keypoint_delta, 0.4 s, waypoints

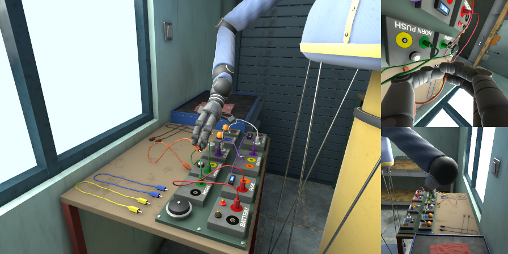R 28 331 680, -36 61 -71, -3 -76 -65, 0, tips 0 -11 159, 15 -1 156, -15 16 162. Base. Camera 453, 0 36 93, 100 -1 0

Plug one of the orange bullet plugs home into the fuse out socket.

R566497469467502522487507510t500522484i500490493m500475486 B500500500
